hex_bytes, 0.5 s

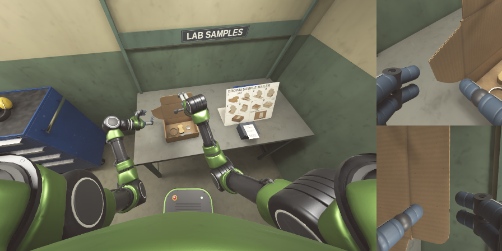R -38 566 533, -38 38 84, -16 -93 34, 36, tips 0 -27 146, 12 26 146, -12 26 146. L -261 659 484, 27 51 82, 85 27 -45, 44, tips 0 31 146, 12 -30 146, -12 -30 147. Base. Head 0 58. Camera 891, 0 85 53, 100 0 0

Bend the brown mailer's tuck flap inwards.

7A78929D489C809813C688008437F08007CB7FE8007D7801800800800800800800A69800800800800800800800800800800800800800800
